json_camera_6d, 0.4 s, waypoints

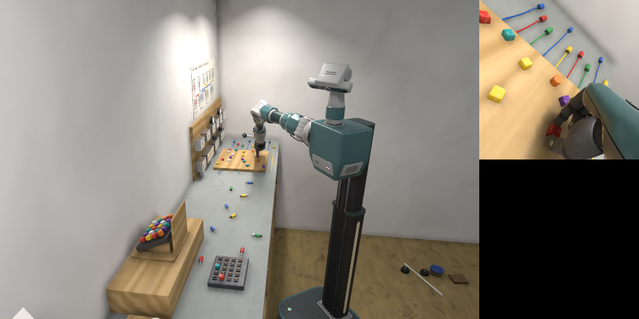R 123 -34 2229, 1 92 39, 5 -39 92, 5, tips 15 33 125, 15 62 126, 6 44 74, -10 40 66, -22 39 60. Base. Camera 866, 0 -92 -39
{"arm": {"position": [0.123, -0.034, 2.229], "rotation": [-0.999, -0.008, 0.050, 0.049, -0.387, 0.921], "gripper": 0.005, "thumb": [0.015, 0.033, 0.125], "index": [0.015, 0.062, 0.126], "middle": [0.006, 0.044, 0.074], "ring": [-0.010, 0.040, 0.066], "little": [-0.022, 0.039, 0.060]}, "base": [0.000, 0.000, 0.000]}

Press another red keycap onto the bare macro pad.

{"arm": {"position": [0.123, -0.034, 2.229], "rotation": [-0.999, -0.008, 0.049, 0.049, -0.387, 0.921], "gripper": 0.000, "thumb": [0.017, 0.050, 0.119], "index": [0.018, 0.045, 0.119], "middle": [0.006, 0.044, 0.071], "ring": [-0.010, 0.040, 0.063], "little": [-0.021, 0.039, 0.057]}, "base": [0.000, 0.000, 0.000]}
